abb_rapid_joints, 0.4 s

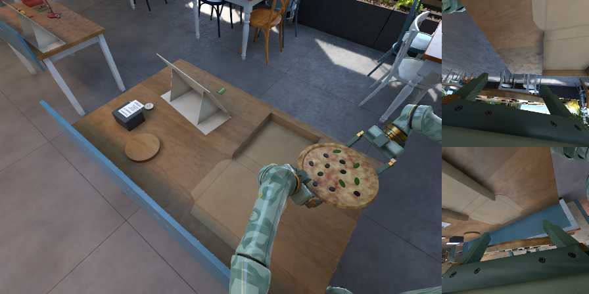R joints 85 42 -61 93 138 -92 -15, 523 -108 277, -2 70 -71, -100 -2 1, 110. L joints 111 46 -98 95 150 -69 -33, 522 109 281, 1 -70 -72, 100 0 1, 110. Torso joints 301. Base. Camera 340 490 924, 54 -25 -80, -42 -91 0
T_ROB_R: MoveAbsJ [84.7,42.3,-61.0,93.5,137.8,-91.5,-14.9], vmax, fine, tool0;
T_ROB_R: g_MoveTo 110.0;
T_ROB_L: MoveAbsJ [111.0,46.5,-98.1,95.0,150.2,-68.9,-32.5], vmax, fine, tool0;
T_ROB_L: g_MoveTo 110.0;
Set_torso [300.6];
Set_base [0.0,0.0,0.0];

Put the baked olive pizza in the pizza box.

T_ROB_R: MoveAbsJ [84.7,42.2,-61.1,93.5,137.7,-91.4,-14.8], vmax, fine, tool0;
T_ROB_L: MoveAbsJ [111.1,46.3,-98.2,95.0,150.2,-68.9,-32.4], vmax, fine, tool0;
T_ROB_L: g_MoveTo 109.8;
Set_base [7.1,-16.3,1.4];
